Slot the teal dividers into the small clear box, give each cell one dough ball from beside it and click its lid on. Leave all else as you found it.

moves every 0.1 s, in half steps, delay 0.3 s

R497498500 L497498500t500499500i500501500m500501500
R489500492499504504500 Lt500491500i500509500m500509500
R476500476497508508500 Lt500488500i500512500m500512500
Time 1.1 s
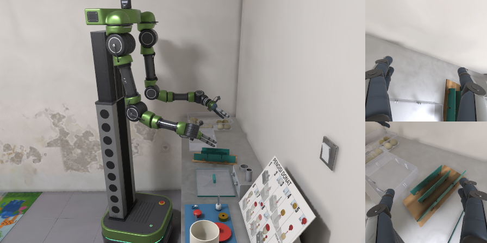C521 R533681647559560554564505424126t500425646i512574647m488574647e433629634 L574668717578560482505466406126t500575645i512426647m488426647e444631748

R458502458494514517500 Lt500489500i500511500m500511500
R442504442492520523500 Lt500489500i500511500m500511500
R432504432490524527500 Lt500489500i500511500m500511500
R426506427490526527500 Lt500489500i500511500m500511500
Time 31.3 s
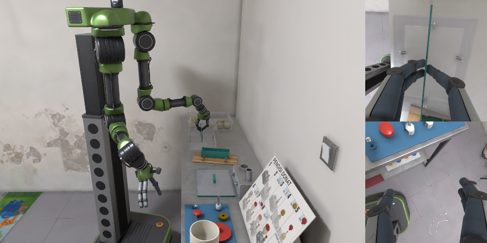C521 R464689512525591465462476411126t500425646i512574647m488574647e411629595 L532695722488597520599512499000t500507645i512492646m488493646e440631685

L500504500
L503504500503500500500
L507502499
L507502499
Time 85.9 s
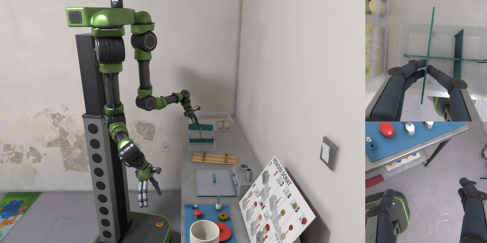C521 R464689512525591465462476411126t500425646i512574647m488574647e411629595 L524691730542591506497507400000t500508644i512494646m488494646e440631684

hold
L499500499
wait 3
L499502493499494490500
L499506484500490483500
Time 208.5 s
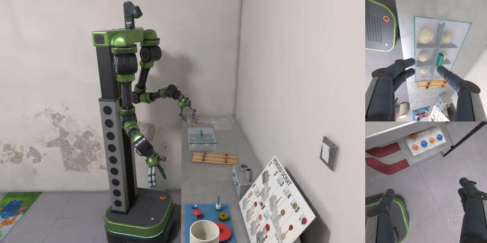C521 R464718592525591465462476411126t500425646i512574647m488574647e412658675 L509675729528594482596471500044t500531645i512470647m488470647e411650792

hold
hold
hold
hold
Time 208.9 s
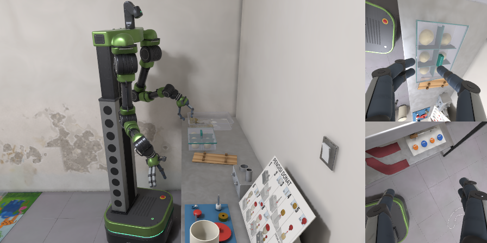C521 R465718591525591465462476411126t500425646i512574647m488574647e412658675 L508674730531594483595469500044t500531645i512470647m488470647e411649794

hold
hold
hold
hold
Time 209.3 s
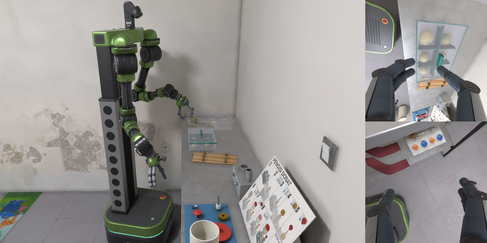C521 R465718591525591465462476411126t500425646i512574647m488574647e412658675 L508674730531594483595469500044t500531645i512470647m488470647e411649794

hold
hold
hold
hold
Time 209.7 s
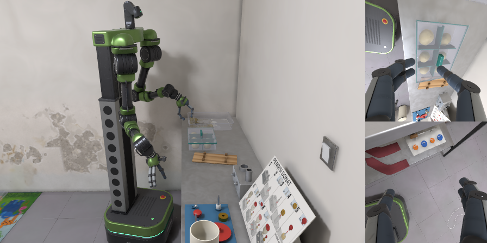C521 R465718592525591465462476411126t500425646i512574647m488574647e412658675 L508674730531594483595469500044t500531645i512470647m488470647e411649794

done
